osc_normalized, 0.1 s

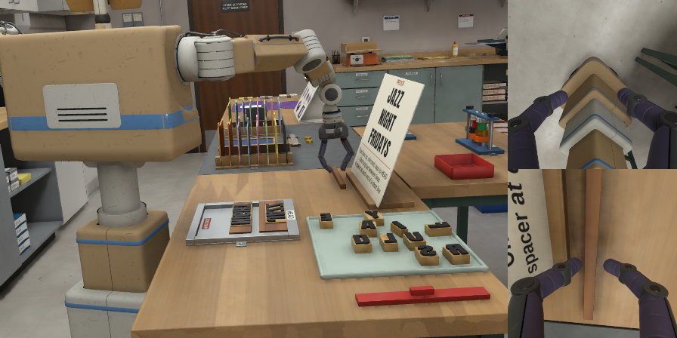R 464 -507 40, 1 -7 -100, -25 97 -7, 24, tips 0 -20 146, 0 20 147. L 300 299 117, 0 1 -100, 71 -70 0, 56, tips 0 37 146, 0 -36 147. Base. Camera -1186 -692 467, 93 26 -25, 25 -97 -6

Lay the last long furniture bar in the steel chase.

[0.000, -0.001, -0.031, 0.000, 0.000, 0.000, 0.62, 0.000, 0.000, 0.000, 0.000, 0.000, 0.000, -0.004, -0.001, 0.002, 0.000, 0.000, 0.000, 0.11, 0.000, 0.000, 0.000, 0.000, 0.000, 0.000, 0.000, 0.000, 0.000]
